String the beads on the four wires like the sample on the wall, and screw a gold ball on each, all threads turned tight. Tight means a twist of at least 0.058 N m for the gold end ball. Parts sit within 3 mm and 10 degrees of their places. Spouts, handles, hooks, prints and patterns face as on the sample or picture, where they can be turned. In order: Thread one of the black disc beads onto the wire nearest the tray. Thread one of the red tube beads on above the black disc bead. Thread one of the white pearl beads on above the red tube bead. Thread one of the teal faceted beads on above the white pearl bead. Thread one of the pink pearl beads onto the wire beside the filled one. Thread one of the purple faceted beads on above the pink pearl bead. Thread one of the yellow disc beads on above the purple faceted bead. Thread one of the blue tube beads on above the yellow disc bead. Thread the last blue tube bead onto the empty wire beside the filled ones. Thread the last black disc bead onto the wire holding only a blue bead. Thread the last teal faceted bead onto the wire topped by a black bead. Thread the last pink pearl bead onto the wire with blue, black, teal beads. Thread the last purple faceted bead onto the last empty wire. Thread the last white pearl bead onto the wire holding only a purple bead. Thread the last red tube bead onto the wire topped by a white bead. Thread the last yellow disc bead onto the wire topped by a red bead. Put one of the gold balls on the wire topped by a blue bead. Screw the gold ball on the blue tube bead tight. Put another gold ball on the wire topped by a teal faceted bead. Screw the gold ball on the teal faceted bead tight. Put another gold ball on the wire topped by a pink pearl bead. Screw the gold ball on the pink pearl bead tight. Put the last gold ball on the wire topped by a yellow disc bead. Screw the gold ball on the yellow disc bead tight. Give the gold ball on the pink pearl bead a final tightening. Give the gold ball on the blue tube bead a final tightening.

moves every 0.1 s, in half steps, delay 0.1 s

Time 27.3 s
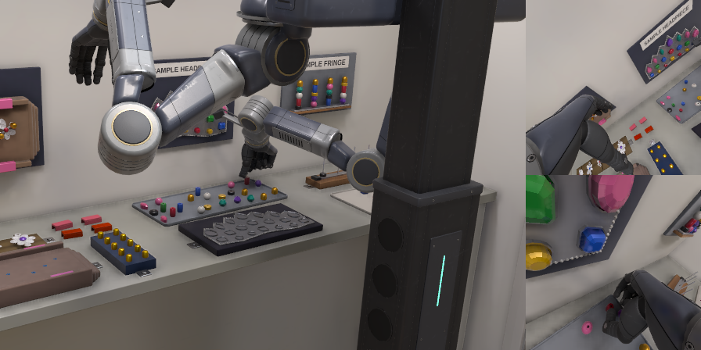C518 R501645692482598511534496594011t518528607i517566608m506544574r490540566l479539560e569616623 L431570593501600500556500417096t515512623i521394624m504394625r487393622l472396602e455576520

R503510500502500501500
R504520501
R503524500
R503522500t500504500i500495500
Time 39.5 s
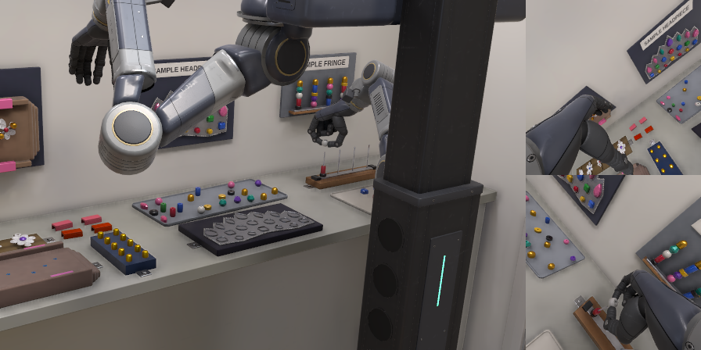C518 R551626703496600503417495556005t518532606i519559608m507545564r490541558l478541552e585620627 L431570593501600500556500417096t515512623i521394624m504394625r487393622l472396602e455576520

hold
R503502500
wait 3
R504508498
R506518500500500503500t499502498r499501499
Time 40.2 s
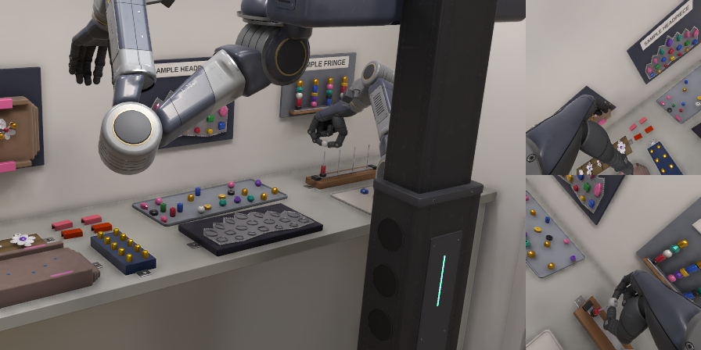C518 R551627703496600503417495556005t518532606i519559608m507545564r490541558l478541552e586620627 L431570593501600500556500417096t515512623i521394624m504394625r487393622l472396602e455576520

R504522501
R503524500
R501530498
R501536498
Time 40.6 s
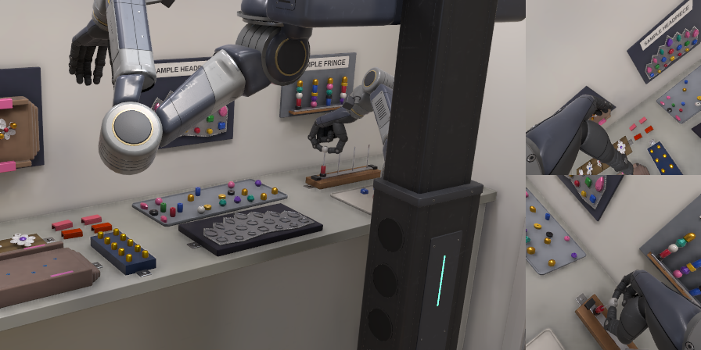C518 R551631703495600503417494556005t517532606i518559608m507545564r490542557l478541552e588620625 L431570593501600500556500417096t515512623i521394624m504394625r487393622l472396602e455576520

R501534498
R503526500t500501499
R503516500t500501500i500499500
R501506498t500499500i500501500
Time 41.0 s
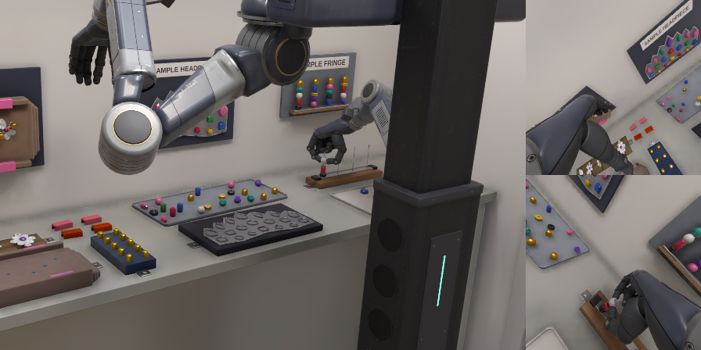C518 R551639703495600503417494556004t517532606i518559608m507545564r489542557l478541552e591621622 L431570593501600500556500417096t515512623i521394624m504394625r487393622l472396602e455576520

Rt500497501i500502500
Rt500496501i500503500
Rt500495500i500504499
Rt500496500i499506500m500499504r500499504l500500502
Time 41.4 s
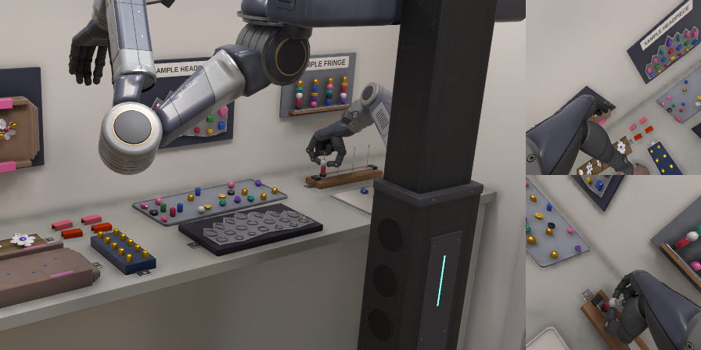C518 R551640703495600503417494556008t517530607i518562608m507545564r490542557l478541552e592621621 L431570593501600500556500417096t515512623i521394624m504394625r487393622l472396602e455576520

Rt500498499m500499507l500500503
Rt500499500i499503500m500499507l500499503
Rm500500506r501498504l500499502
Rl501498504
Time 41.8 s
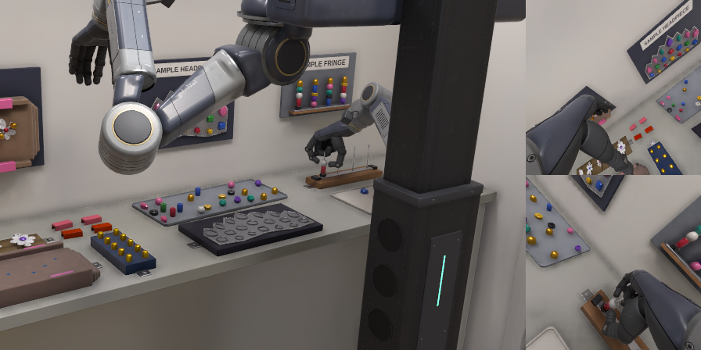C518 R551640703495600503417494556014t517526606i517567608m507543571r490541561l478541555e592621621 L431570593501600500556500417096t515512623i521394624m504394625r487393622l472396602e455576520

R503498500r500499503
R503494500r500500502
R503480500l500500502
R501464498r500501501
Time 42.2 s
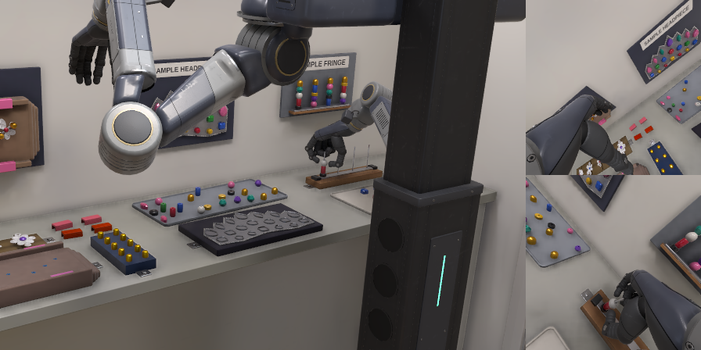C518 R551639703495600503417494556015t517526606i517568608m507543574r490539564l479539558e592621621 L431570593501600500556500417096t515512623i521394624m504394625r487393622l472396602e455576520

R494456492r500501501
R480454480500498500500
R452468457500496500500
R429488435498496499500
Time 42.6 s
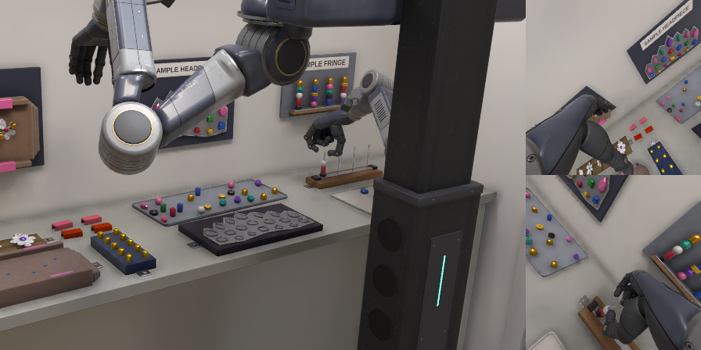C518 R549630701495600503417494556015t517526606i517568608m507543574r490540566l478539560e589621624 L431570593501600500556500417096t515512623i521394624m504394625r487393622l472396602e455576520

R417504422500496500500
R413512421500496500500
R413518421500494500500
R411522422
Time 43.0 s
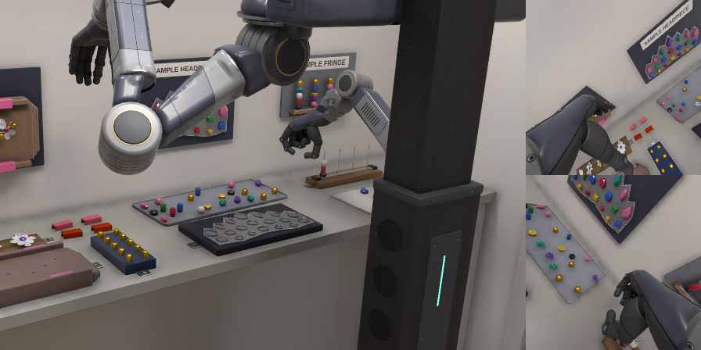C518 R531630685496600503415495553015t517526606i517568608m507543574r490540566l478539560e595621619 L431570593501600500556500417096t515512623i521394624m504394625r487393622l472396602e455576520

R413530424499496502500
R417536425499494502500
R432540438
R451542456500498503500
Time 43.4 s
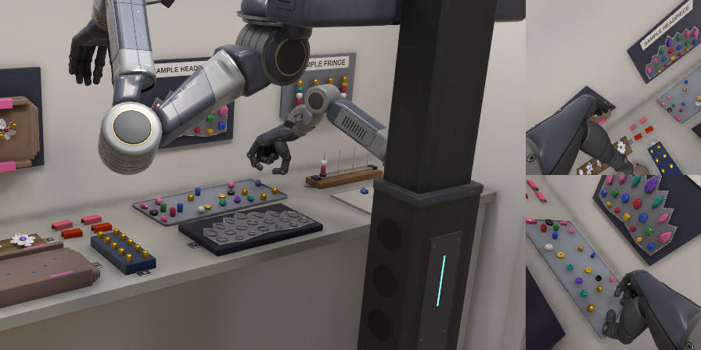C518 R511637668496600502413495550015t517526606i517568608m507543574r490540566l478539560e597621620 L431570593501600500556500417096t515512623i521394624m504394625r487393622l472396602e455576520

R474534475
R493522489
R501510496
hold
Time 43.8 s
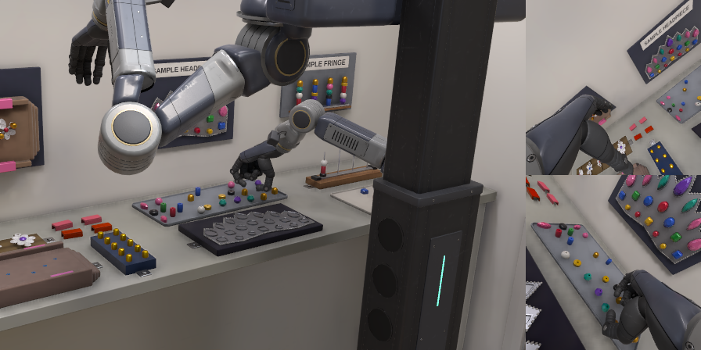C518 R504644661495600503413494549015t517526606i517568608m507543574r490540566l478539560e598621620 L431570593501600500556500417096t515512623i521394624m504394625r487393622l472396602e455576520

hold
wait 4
R502498501
hold
hold
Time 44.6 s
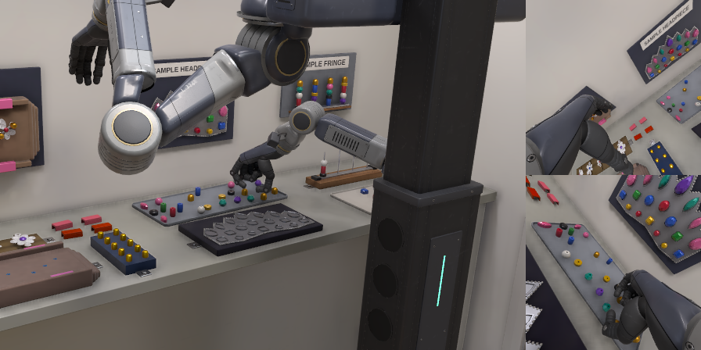C518 R504645661495600503413494549015t517526606i517568608m507543574r490540566l478539560e598621620 L431570593501600500556500417096t515512623i521394624m504394625r487393622l472396602e455576520

hold
R503510503
R503522503501498498500
R503526503
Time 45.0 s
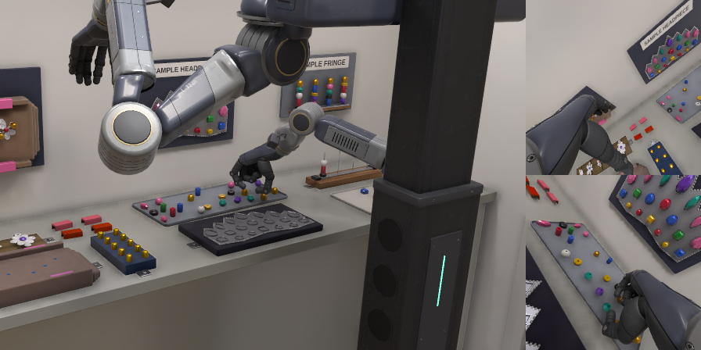C518 R504646662495600503413494549015t517526606i517568608m507543574r490540566l478539560e598621620 L431570593501600500556500417096t515512623i521394624m504394625r487393622l472396602e455576520

R503522500500500500500t500504500i500496500
R503516500t500505500i500495500
R501508498i501495500
Ri501495500
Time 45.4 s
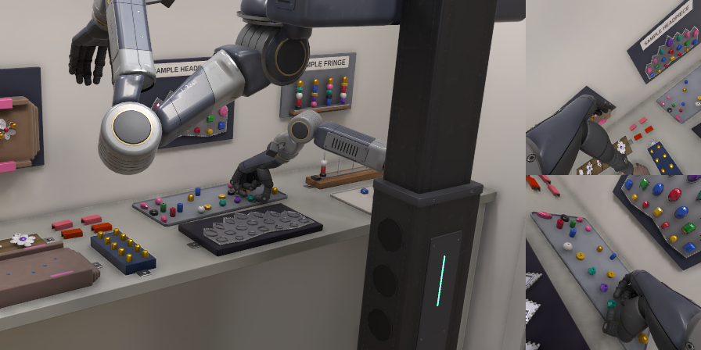C518 R504651662495600503413495548009t517529607i518564608m507543574r490540566l478539560e599621619 L431570593501600500556500417096t515512623i521394624m504394625r487393622l472396602e455576520

Ri501495500
R503500500t500502500i500495500
Rt501499499i500499499
Rt500501498i500498498m500500498r500500498l501500498
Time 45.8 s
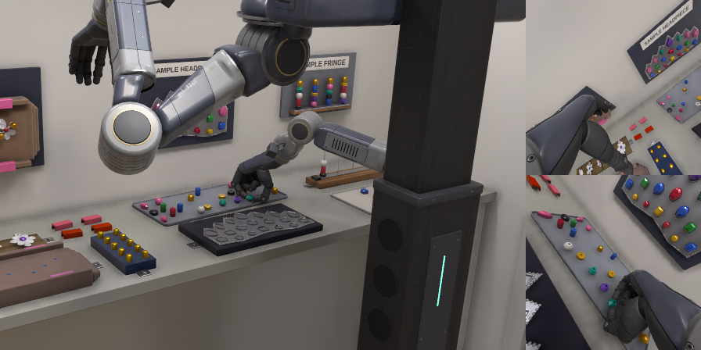C518 R504651662495600503413495548006t517531607i518560608m507543574r490540566l478539560e599621619 L431570593501600500556500417096t515512623i521394624m504394625r487393622l472396602e455576520

Rt501502498m500500497r500500497
R503496500t500504499i500496499m500500497l501500497
R504476501m500500497r500500497
R510454506i501496499m500500497r500500497l500500497
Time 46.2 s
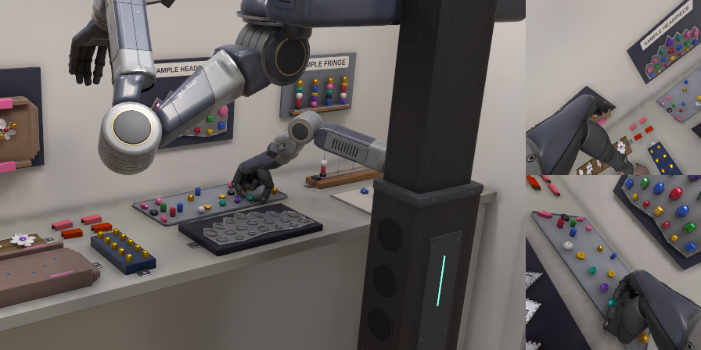C518 R504650662496600503413495548005t518532606i518560608m507544571r490540563l479539557e599621619 L431570593501600500556500417096t515512623i521394624m504394625r487393622l472396602e455576520

R531432526500498500500t500503499i501495498m500500497
R556418548500494500500m500500497r500500497l500500498
R576426565500492500500m500500497l500501498
R588444572500492500500
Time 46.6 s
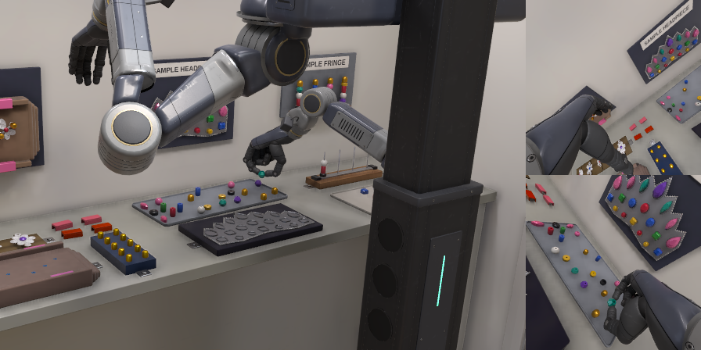C518 R512635670495600503411494546004t518532606i518560608m507544567r490540560l479539555e596621620 L431570593501600500556500417096t515512623i521394624m504394625r487393622l472396602e455576520

R594456577500492500500t500503498m500501498r499501499e467500508
R595464580500490500500
R593474579498490499500r500501499l500501499
R595482580500490497500
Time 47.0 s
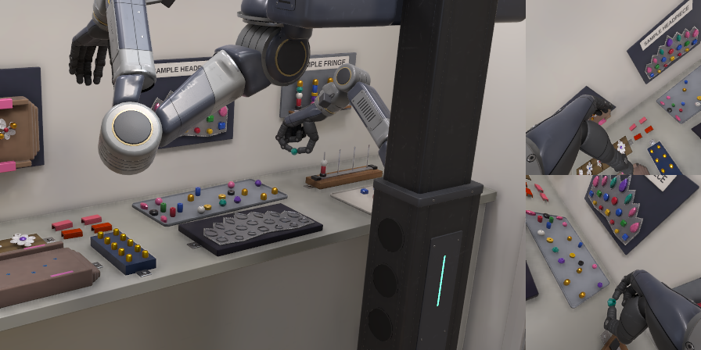C518 R533626687495600502408494540005t518532606i518560608m507545565r490541559l478540553e590621622 L431570593501600500556500417096t515512623i521394624m504394625r487393622l472396602e455576520

R584492571501492498500 L503498500
R570498557500494500500r500501499
R547504534500496500500
R523506517
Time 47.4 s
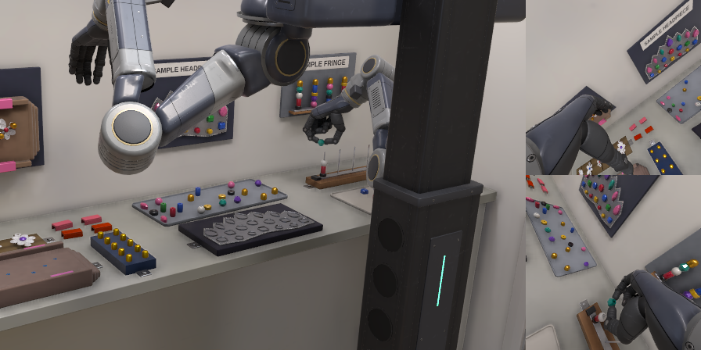C518 R549624702495600502406494535005t518532606i518560608m507545565r490542558l478541552e581619632 L431570593501600500556500417096t515512623i521394624m504394625r487393622l472396602e455576520

R509506505
R504502501
hold
hold
hold
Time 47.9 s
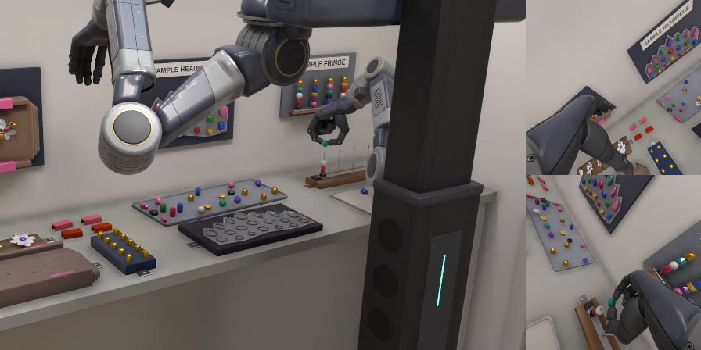C518 R551625703495600502406495534005t518532606i518560608m507545565r490542557l478541552e581618634 L431570593501600500556500417096t515512623i521394624m504394625r487393622l472396602e455576520

R503510503
R505522504500498500500
R503526503
R503526500
